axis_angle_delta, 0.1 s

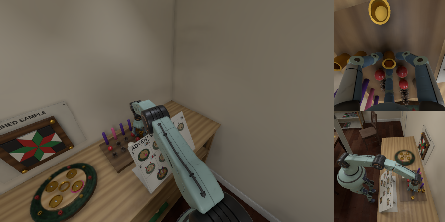R 653 -194 57, 1 0 -100, -74 68 -1, 35, tips 0 -25 147, 22 13 147, -22 13 147. Base. Camera 30 148 782, 56 -57 -60, -71 -70 0

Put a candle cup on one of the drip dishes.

gripper: 2.6; thumb: 0.0 0.6 0.0; index: -0.5 -0.3 0.0; middle: 0.5 -0.2 0.0
